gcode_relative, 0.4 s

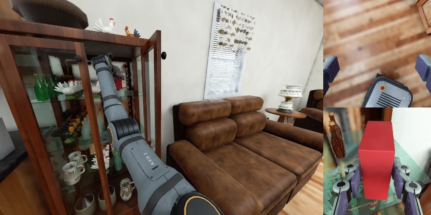R 602 -675 1316, 40 -88 -26, -91 -42 1, 40. L 385 329 1060, 46 16 -87, 44 -89 6, 106. Camera 86 -88 1323, 33 -90 -27, -94 -35 0

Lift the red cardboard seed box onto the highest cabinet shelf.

T1 G91 G1 X20.3 Y-24.9 Z-27.5 A0.0 B0.0 C4.1 S30.4
T2 G91 G1 X0.0 Y-0.5 Z0.2
